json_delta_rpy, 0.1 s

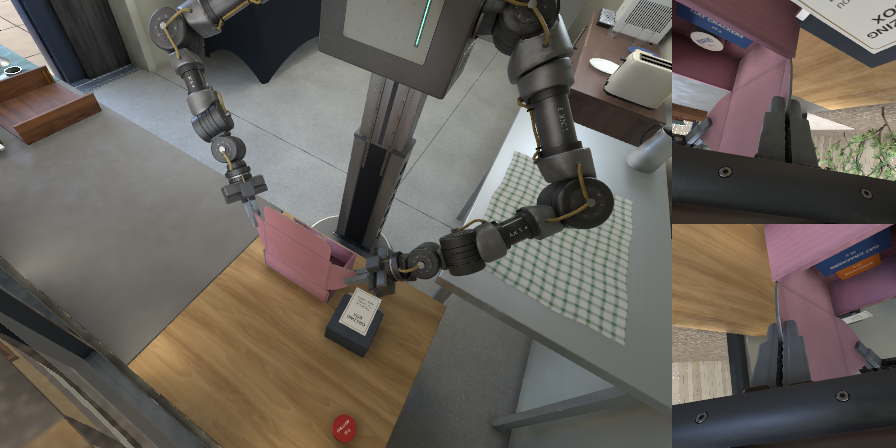R 486 -127 158, 34 65 -67, -89 47 0, 2. L 498 175 158, 29 -68 -68, 92 40 0, 2. Base. Camera 901 270 895, -57 -23 -79, -50 86 11

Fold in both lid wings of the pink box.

{"right": {"position": {"x": -3.1, "y": 2.1, "z": 0.0}, "rotation": {"roll": 0.0, "pitch": 0.0, "yaw": -3.8}, "grip": 0.00}, "left": {"position": {"x": -3.1, "y": -1.9, "z": 0.0}, "rotation": {"roll": 0.0, "pitch": 0.0, "yaw": 3.9}, "grip": 0.00}}
